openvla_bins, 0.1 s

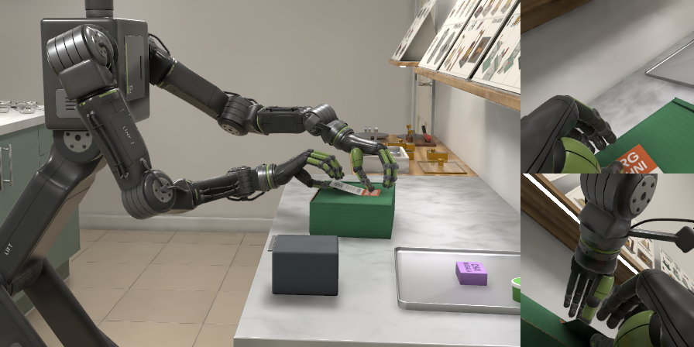R 175 14 1799, 88 45 -12, 42 -88 -23, 14, tips 16 32 124, 21 62 126, 4 60 125, -12 59 121, -28 60 110. L 269 25 1776, 22 95 -21, -86 29 43, 21, tips 16 -31 123, 21 -66 125, 4 -67 125, -13 -67 122, -28 -69 110. Base. Camera 415, 0 -99 -17

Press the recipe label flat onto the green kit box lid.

128 128 128 128 128 128 55 128 127 128 128 128 128 128 128 128 128 128 128 128 128 128 128 128 128 128 128 128 92 128 128 128 128 128 128 128 128 128 128 128 128 128 128 128 128 128 128
